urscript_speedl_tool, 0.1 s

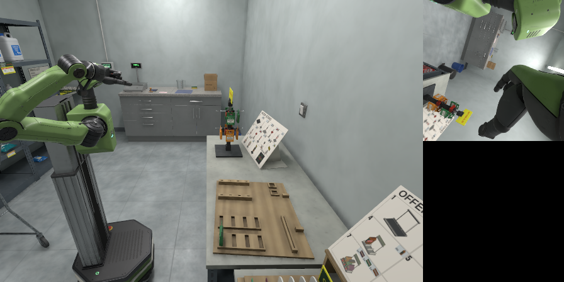R -366 157 945, 85 31 44, -47 5 88, 50, tips 15 2 124, 15 91 125, 6 43 74, -10 40 66. Base. Camera 1579, 0 42 91, 100 -1 0

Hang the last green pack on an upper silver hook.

speedl(in_tool([0.097, 0.006, 0.029, 0.00, 0.00, 0.00]), a=5)
rq_move(121)
set_thumb([0.000, 0.000, 0.000])
set_index([0.000, 0.000, 0.000])
set_middle([0.000, 0.000, 0.000])
set_ring([0.000, 0.000, 0.000])
set_base([0.000, 0.000, 0.00])
